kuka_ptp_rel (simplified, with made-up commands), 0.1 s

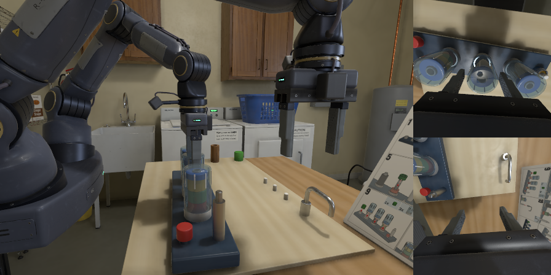R joints -10 43 -40 62 7 75 74, 571 -362 204, 0 0 -100, 100 -9 0, 72. L joints -43 56 1 78 -18 61 53, 424 -140 131, 0 0 -100, 5 100 0, 72. Torso joints 572. Base. Camera 315 -646 280, 27 95 -17, 96 -27 0

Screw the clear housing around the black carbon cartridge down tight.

L: PTP_REL {A1 -1.66, A2 -0.03, A3 -2.82, A4 0.16, A5 2.76, A6 -0.53, A7 10.23}
